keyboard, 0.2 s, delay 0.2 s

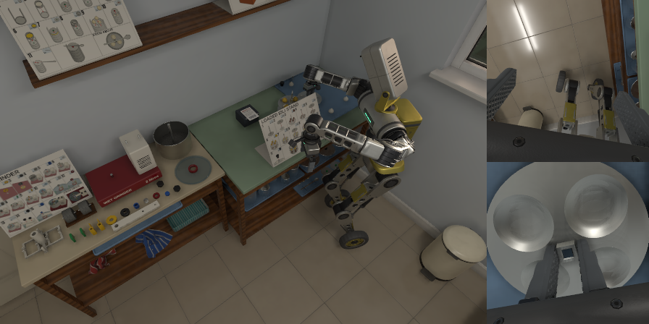R 436 1323 1717, 0 100 0, -84 0 -53, 22. L 249 989 843, 0 100 0, -12 0 99, 110. Base. Camera 2154, -2 76 64, 100 3 0

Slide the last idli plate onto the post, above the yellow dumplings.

R> r8 x22
